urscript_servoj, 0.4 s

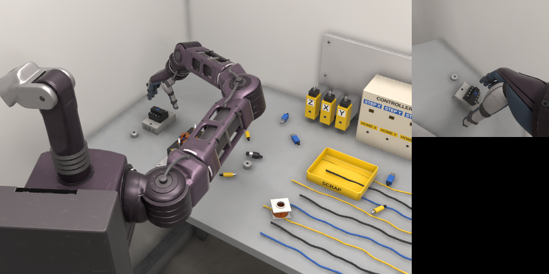R joints 100 31 -103 74 115 -50 -25, 599 -55 113, 0 0 -100, 49 87 0, 78, tips 13 -6 104, 17 84 106, 3 85 105, -11 85 103, -23 85 87. Torso joints 609. Base. Camera -685 -349 1042, 77 11 -63, 10 -99 -4
servoj([1.7420, 0.5370, -1.8012, 1.2864, 2.0054, -0.8712, -0.4351])
rq_move(9)
set_thumb([0.013, -0.006, 0.104])
set_index([0.017, 0.084, 0.106])
set_middle([0.003, 0.085, 0.105])
set_ring([-0.011, 0.085, 0.103])
set_little([-0.023, 0.085, 0.087])
set_torso([0.609])
set_base([0.000, 0.000, 0.0000])

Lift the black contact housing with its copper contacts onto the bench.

servoj([1.8549, 0.8481, -1.8575, 1.7189, 1.9219, -0.8499, -0.2936])
rq_move(6)
set_thumb([0.012, -0.006, 0.104])
set_index([0.017, 0.085, 0.106])
set_ring([-0.011, 0.085, 0.102])
